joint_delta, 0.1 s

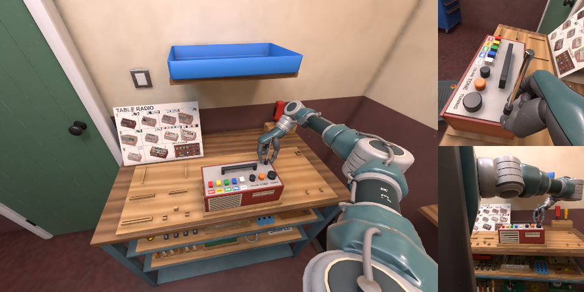R joints 66 73 -69 57 128 -96 -67, 440 -463 157, -36 22 -90, 52 86 0, 13, tips 15 27 124, 15 67 126, 6 43 74, -10 40 66, -21 39 60. Torso joints 725. Base. Head -31 40. Camera 126 -50 636, 66 -39 -64, -51 -86 0

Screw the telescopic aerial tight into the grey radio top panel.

R500500499505497504507493t500504500i500494500m500500500r500500500l500500499 B500500500
